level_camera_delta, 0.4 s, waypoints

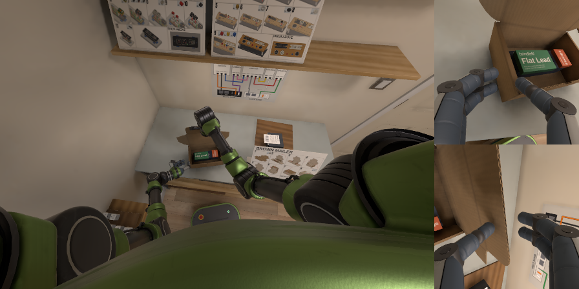R -70 728 514, -9 73 68, -10 -68 73, 32, tips 0 -25 145, 12 24 146, -12 23 146. L -215 936 350, 33 59 74, 94 -27 -21, 23, tips 0 21 146, 12 -19 147, -12 -20 147. Base. Camera 1030, 0 89 47, 100 0 0

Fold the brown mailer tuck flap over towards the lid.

R501524499500500500491t500504500i500495500m500494500 L502512501501499500501t500500500i500500500m500500500 B500500500
